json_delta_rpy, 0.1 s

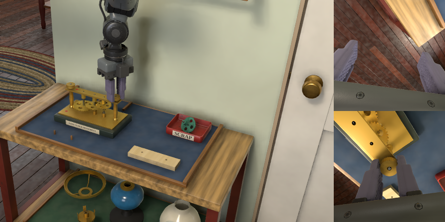R 384 -438 127, 0 0 -100, 86 -51 0, 25. L 394 -11 218, -2 -16 -99, -79 -60 11, 94. Base. Camera -637 -917 723, 83 26 -50, 33 -94 6

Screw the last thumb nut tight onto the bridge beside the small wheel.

{"right": {"position": {"x": 0.3, "y": -0.1, "z": -0.1}, "rotation": {"roll": 0.0, "pitch": 0.0, "yaw": -13.0}, "grip": 0.00}}
